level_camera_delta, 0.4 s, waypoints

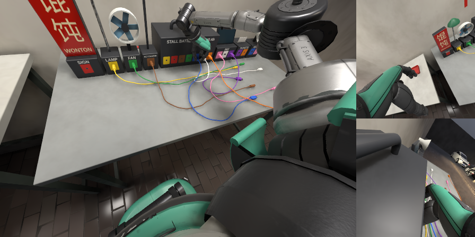R 148 334 630, 3 99 13, 96 -7 28, 10, tips 14 34 123, 24 62 126, 6 57 125, -10 42 58, -22 41 52. L -396 -52 43, 0 100 0, 56 0 -83, 87, tips 15 5 124, 24 -94 126, 6 -99 125, -10 -40 66, -22 -39 60. Base. Head -34 46. Camera 388, 10 82 56, 99 -12 0

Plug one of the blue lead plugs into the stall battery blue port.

R503489493500500500515t501492501i500506499m500510500r500499508l500499505 L500502503500500500466t500481500i500518500m500519500r500500500l500500500 B500500500
